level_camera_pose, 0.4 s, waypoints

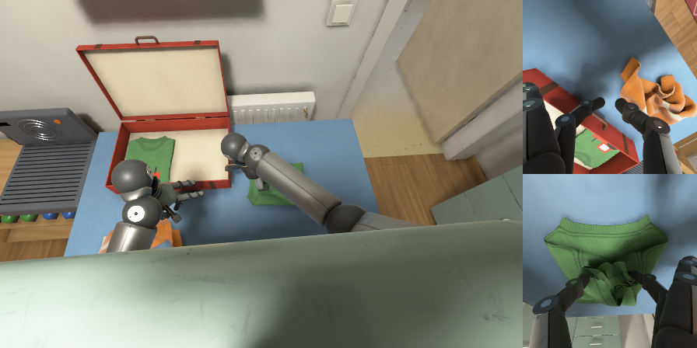R 13 769 360, 38 93 2, -7 0 100, 60, tips 0 -39 145, 23 99 132, 0 38 147, -23 103 129. L -270 679 208, 0 100 -1, -72 -1 -69, 14, tips 0 17 145, 23 -100 131, 0 -15 147, -23 -102 129. Base. Head -5 64. Camera 820, 0 90 44, 100 0 0
R503692340538593502493500600060t500500500i500500500m500500500r500500500 L432670302500600499428499431014t500500500i500500500m500500500r500500500 B500500500 E500500

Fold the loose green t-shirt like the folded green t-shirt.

R505684340526596501493501600060t500499500i500503497 Li500497497m500500501r500500501
